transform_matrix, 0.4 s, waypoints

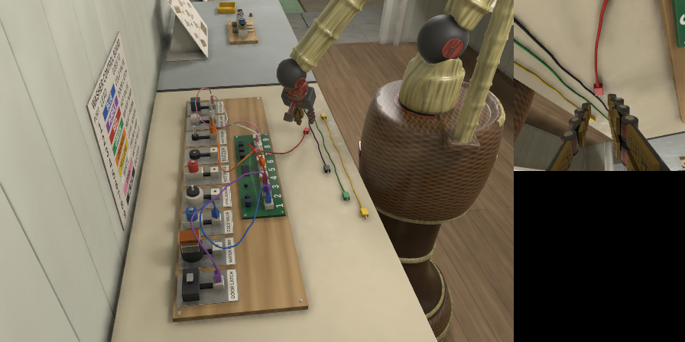R 385 -53 69, -15 -55 -82, 97 -26 0, 27. Base. Camera 349 1179 807, 13 -78 -62, -99 -15 -1
matrix: 0.211 0.966 -0.149 0.385 0.794 -0.258 -0.551 -0.053 -0.570 -0.002 -0.821 0.069; gripper: 0.027
base: 0.000 0.000 0.000

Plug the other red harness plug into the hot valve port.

matrix: 0.143 0.985 -0.096 0.379 0.810 -0.172 -0.560 -0.060 -0.568 0.002 -0.823 0.029
